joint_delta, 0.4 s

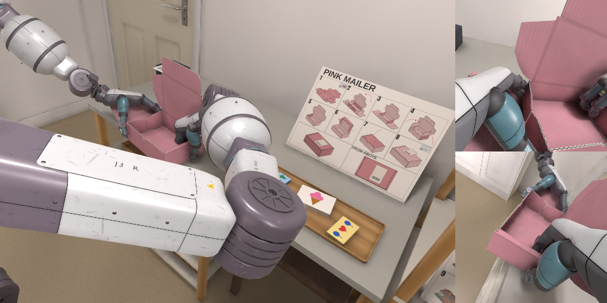R joints 92 46 -78 99 91 -56 -40, 693 -103 29, 1 -4 -100, 11 99 -4, 6, tips 22 45 152, 30 72 153, 6 73 152. L joints 122 53 -134 109 131 14 16, 693 118 33, -2 -76 -64, -100 3 -1, 119, tips 22 26 144, 31 -140 149, 7 -132 153. Torso joints 417. Base. Camera 135 -665 641, 64 47 -60, 64 -76 9

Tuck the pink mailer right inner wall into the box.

R502481507462519486460494t501521492i499485494m501491496 L498492505485506497508500t498498500i499511504m500499500
